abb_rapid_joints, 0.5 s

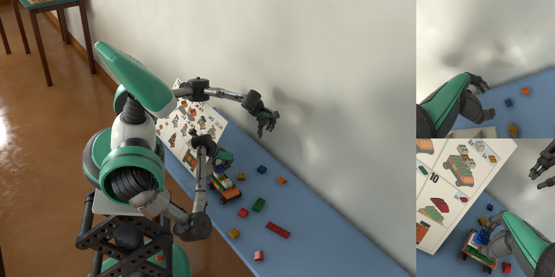R joints 45 5 -70 113 11 -94 49, 359 145 105, 0 -1 -100, 88 47 -1, 26, tips 15 26 124, 23 67 125, 6 66 125, -10 43 56, -22 42 51. L joints 78 40 -60 106 40 -115 89, 540 199 253, -1 0 -100, -71 -70 0, 44, tips 15 -17 124, 24 -76 126, 6 -76 125, -10 -40 66, -21 -39 59. Torso joints 245. Base. Camera 190 -1113 1285, 7 78 -63, 100 -7 3
T_ROB_R: MoveAbsJ [44.8,4.8,-69.9,112.6,10.9,-94.0,49.3], vmax, fine, tool0;
T_ROB_R: g_MoveTo 25.6;
T_ROB_R: Set_thumb [15.3,25.5,124.2];
T_ROB_R: Set_index [23.0,66.6,125.0];
T_ROB_R: Set_middle [5.6,65.7,125.3];
T_ROB_R: Set_ring [-9.9,43.0,55.8];
T_ROB_R: Set_little [-21.7,41.5,50.6];
T_ROB_L: MoveAbsJ [77.7,40.0,-59.6,105.9,40.2,-115.4,88.8], vmax, fine, tool0;
T_ROB_L: g_MoveTo 44.1;
T_ROB_L: Set_thumb [15.1,-17.0,124.4];
T_ROB_L: Set_index [24.1,-76.3,125.7];
T_ROB_L: Set_middle [6.2,-75.9,124.9];
T_ROB_L: Set_ring [-9.9,-40.0,66.2];
T_ROB_L: Set_little [-21.3,-38.7,59.4];
Set_torso [245.0];
Set_base [0.0,0.0,0.0];

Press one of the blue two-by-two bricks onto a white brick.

T_ROB_R: MoveAbsJ [44.9,6.0,-71.1,113.0,10.9,-91.9,47.4], vmax, fine, tool0;
T_ROB_R: g_MoveTo 11.1;
T_ROB_R: Set_thumb [18.0,55.0,113.4];
T_ROB_R: Set_index [21.5,52.9,120.5];
T_ROB_R: Set_middle [5.2,50.7,119.2];
T_ROB_R: Set_ring [-10.0,43.2,55.7];
T_ROB_R: Set_little [-21.0,40.7,51.1];
T_ROB_L: Set_thumb [15.3,-16.8,124.4];
T_ROB_L: Set_index [24.1,-76.7,125.6];
T_ROB_L: Set_middle [6.1,-75.5,124.9];
T_ROB_L: Set_ring [-9.9,-40.0,65.7];
T_ROB_L: Set_little [-20.7,-38.8,58.9];
Set_base [-0.1,-0.1,0.0];
